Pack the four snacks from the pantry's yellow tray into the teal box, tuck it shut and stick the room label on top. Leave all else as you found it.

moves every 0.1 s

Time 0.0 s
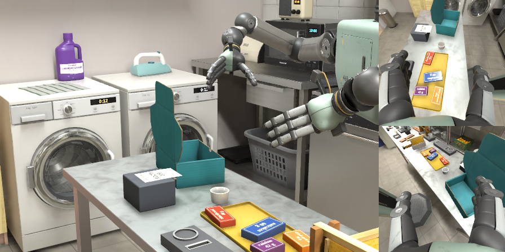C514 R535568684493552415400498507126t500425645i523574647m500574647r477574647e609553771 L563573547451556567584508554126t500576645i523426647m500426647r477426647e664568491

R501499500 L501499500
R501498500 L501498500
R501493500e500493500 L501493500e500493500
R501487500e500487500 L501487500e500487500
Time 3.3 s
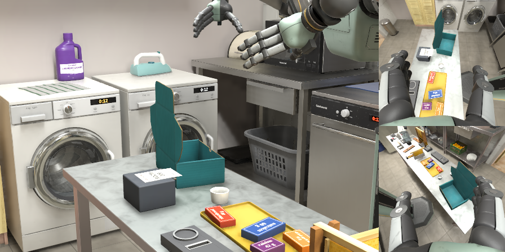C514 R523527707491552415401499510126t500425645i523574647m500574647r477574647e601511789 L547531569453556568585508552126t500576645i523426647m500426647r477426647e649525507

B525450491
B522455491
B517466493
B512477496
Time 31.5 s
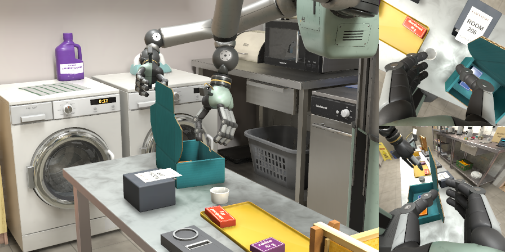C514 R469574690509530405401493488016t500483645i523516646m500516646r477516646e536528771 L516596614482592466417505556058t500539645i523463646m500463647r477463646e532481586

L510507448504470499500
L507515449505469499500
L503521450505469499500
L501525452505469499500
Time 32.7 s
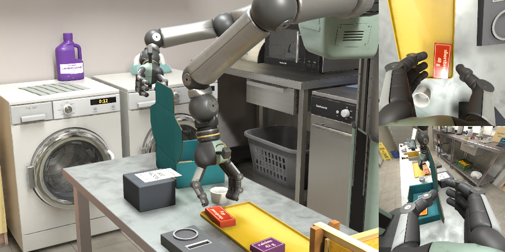C514 R469574690509530405401493488016t500483645i523516646m500516646r477516646e537528772 L518623570515597479407507463058t500539645i523463646m500463647r477463646e550504550

hold
hold
hold
hold
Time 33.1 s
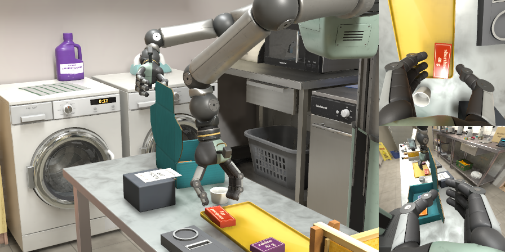C514 R469574690509530405401493488016t500483645i523516646m500516646r477516646e537528772 L518623570515597479407506463058t500539645i523463646m500463647r477463646e550504550

hold
L500499500
hold
hold
hold
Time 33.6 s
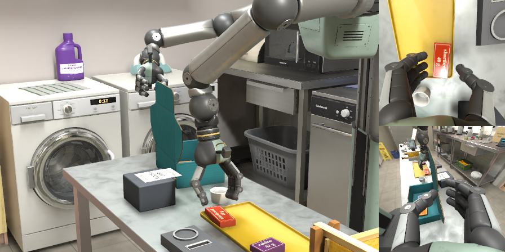C514 R469574690509530405401493488016t500483645i523516646m500516646r477516646e537528772 L518622570515597479407506463058t500539645i523463646m500463647r477463646e550504550

L503511499t500499500m500501500e501514501
L505522497500501500500t500495499i500502500m500503499r500502500e503523501
L507523495t500499500i500501501m500502500r500501501e500518503
L506515496t500498500i500501500r500501500e499510503
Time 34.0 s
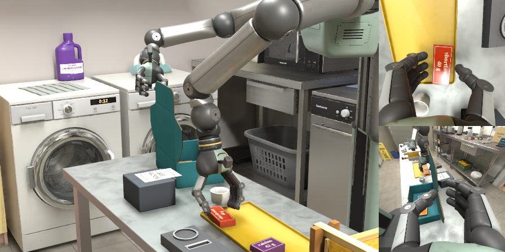C514 R469574690509530405401493488016t500483645i523516646m500516646r477516646e536527771 L519630569515597479407506464054t500537644i523464646m500464646r477464646e551510550

L511508501t500501500i500501500r500501500
L516503505
L513504505
L506506502
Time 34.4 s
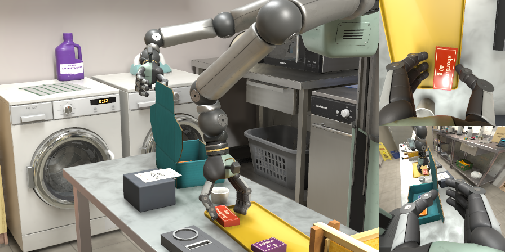C514 R469574690509530405401493488016t500483645i523516646m500516646r477516646e536527771 L524632570514597479407506464055t500538645i523465646m500465647r477464646e552512549

L503505501
Lt500499501
hold
hold
